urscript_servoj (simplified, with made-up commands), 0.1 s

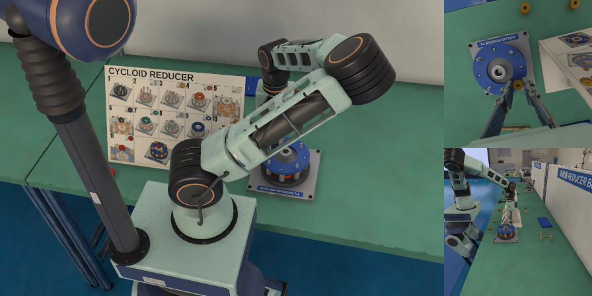R joints 74 54 76 128 -66 59 -141, 390 -93 105, 0 0 -100, -6 100 0, 24. Torso joints 374. Base. Camera -479 -244 1024, 64 23 -74, 25 -96 -8
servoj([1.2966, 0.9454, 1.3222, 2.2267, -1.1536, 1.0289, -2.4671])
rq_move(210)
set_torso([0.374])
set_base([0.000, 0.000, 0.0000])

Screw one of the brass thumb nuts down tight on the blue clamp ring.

servoj([1.2692, 0.8699, 1.2617, 2.2295, -1.0979, 0.9510, -1.9996])
rq_move(220)
set_torso([0.376])
set_base([0.000, 0.000, -0.0001])
